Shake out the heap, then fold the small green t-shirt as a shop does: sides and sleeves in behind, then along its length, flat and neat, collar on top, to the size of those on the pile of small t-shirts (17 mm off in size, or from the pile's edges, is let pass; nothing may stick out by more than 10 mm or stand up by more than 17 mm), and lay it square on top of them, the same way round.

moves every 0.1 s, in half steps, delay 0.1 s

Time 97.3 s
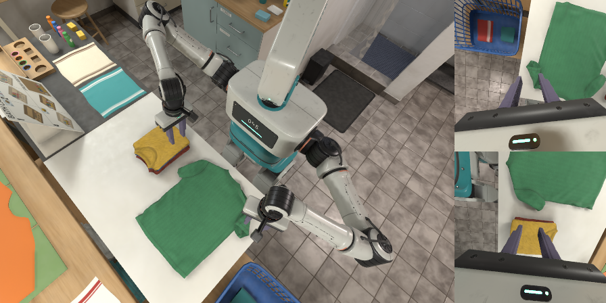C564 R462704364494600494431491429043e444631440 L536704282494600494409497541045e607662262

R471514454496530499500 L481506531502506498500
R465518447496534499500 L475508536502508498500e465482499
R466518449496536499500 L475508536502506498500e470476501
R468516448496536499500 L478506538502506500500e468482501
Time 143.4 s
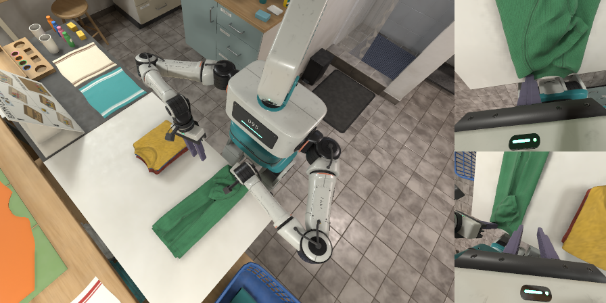C564 R485719351524594476421534552039e430675430 L539748334519596519428500570000e573675263

R525522415501500508500
R524522417500502510471
R522522420500502510500e519494402
R522522418499500508487e526492407
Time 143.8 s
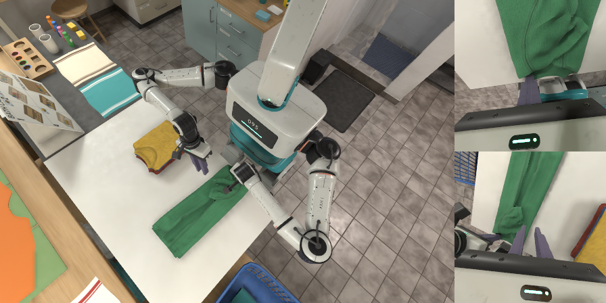C564 R489724335519595477420529552014e431675408 L539748334519596520428500570000e573675263

R524522417499500508500
R524524419499500508500
R528534421
R532546422
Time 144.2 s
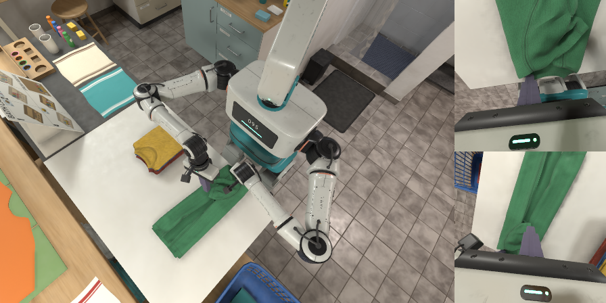C564 R494729317513597478418523553000e437674388 L539748334519596520428500570000e573675263

R535550424
R532548430
R522538458
R508530487
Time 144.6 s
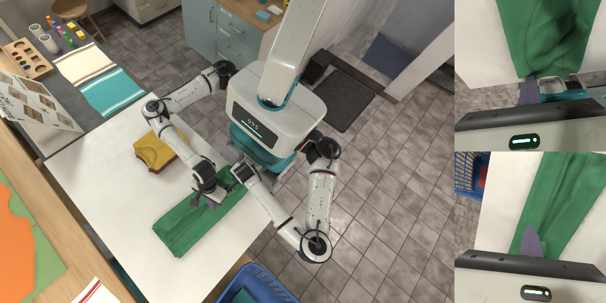C564 R502739300512597478418523553000e446679374 L539748334519596520428500570000e573675263

R499522496
R500520498
R502520498
R502520500
